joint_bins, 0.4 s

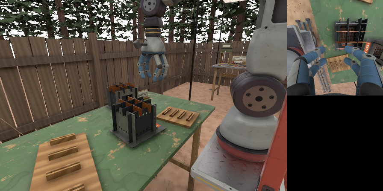R joints -15 -6 125 0 60 21, 627 90 300, 2 1 -100, 99 -12 2, 49, tips 19 -33 147, 18 32 147, -18 32 146, -18 -32 147. Torso joints 391. Camera 274 558 414, 62 -72 -32, -76 -65 -2

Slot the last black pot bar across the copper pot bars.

127 125 129 127 130 131 101 128 128 128 128 128 128 128 128 128 128 128 128 128
